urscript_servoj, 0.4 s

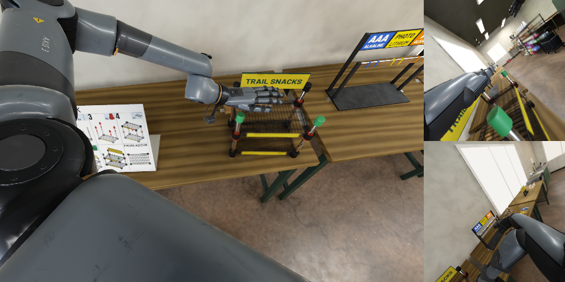R joints -14 37 47 130 80 -66 57, 471 -436 522, 53 76 -37, 82 -57 1, 96, tips 17 -13 122, 29 106 123, 6 107 125, -18 107 121. L joints 76 72 -102 99 -141 -14 -135, 561 109 266, 30 -37 -88, -51 71 -48, 28, tips 57 -103 74, 33 -143 97, 6 -153 102, -22 -144 97. Torso joints 891. Base. Camera 111 32 781, 47 25 -85, 47 -88 0
servoj([-0.2425, 0.6404, 0.8143, 2.2776, 1.3909, -1.1547, 1.0033]) # right
rq_move(0) # right
set_thumb([0.017, -0.013, 0.122]) # right
set_index([0.029, 0.106, 0.123]) # right
set_middle([0.006, 0.107, 0.125]) # right
set_ring([-0.018, 0.107, 0.121]) # right
servoj([1.3344, 1.2540, -1.7804, 1.7312, -2.4529, -0.2379, -2.3561]) # left
rq_move(181) # left
set_thumb([0.057, -0.103, 0.074]) # left
set_index([0.033, -0.143, 0.097]) # left
set_middle([0.006, -0.153, 0.102]) # left
set_ring([-0.022, -0.144, 0.097]) # left
set_torso([0.891])
set_base([0.000, 0.000, 0.0000])

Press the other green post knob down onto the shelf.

servoj([-0.2417, 0.6408, 0.8130, 2.2746, 1.3902, -1.1538, 1.0019]) # right
set_index([0.029, 0.106, 0.124]) # right
set_middle([0.006, 0.106, 0.125]) # right
set_ring([-0.018, 0.106, 0.122]) # right
servoj([1.1906, 1.3123, -1.7126, 1.7839, -2.4343, -0.2537, -2.4733]) # left
rq_move(179) # left
set_thumb([0.058, -0.103, 0.074]) # left
set_index([0.033, -0.142, 0.097]) # left
set_middle([0.006, -0.153, 0.101]) # left
set_base([0.000, 0.000, -0.0001])
